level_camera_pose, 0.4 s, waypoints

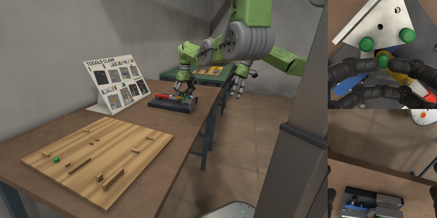R 370 280 930, -35 94 1, -2 0 -100, 126, tips 18 -74 147, 18 74 147, -18 74 147, -18 -74 147. L 119 324 975, 0 100 0, -93 0 -36, 10, tips 19 13 131, 18 -13 131, -18 -6 130, -18 6 130. Base. Camera 391, 0 39 92, 100 -1 0
R593570482465594501498500400126t500500500i500500500m500500500r500500500 L530581494500600500407500464010t500500500i500500500m500500500r500500500 B500500500

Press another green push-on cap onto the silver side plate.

R593570483466594500498500400126 L530581494500600500407500463000t500491495i500513493m500513492r500487492
